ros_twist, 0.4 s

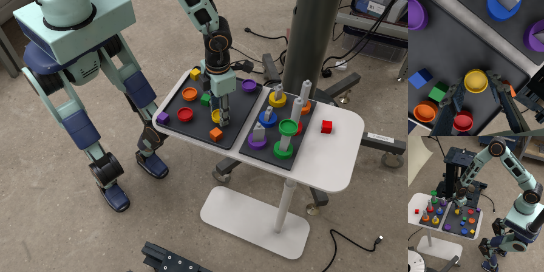R 449 161 734, 0 0 -100, 94 -34 0, 45. Base. Camera 933 -329 1519, -46 40 -79, 71 70 -6

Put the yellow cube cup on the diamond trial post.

twist: {linear: {x: 0.005, y: 0.011, z: 0.023}, angular: {x: 0.00, y: 0.01, z: 0.00}}
gripper: {position: 0.036}
cmd_vel: {linear: {x: 0.000, y: 0.000}, angular: {z: 0.000}}
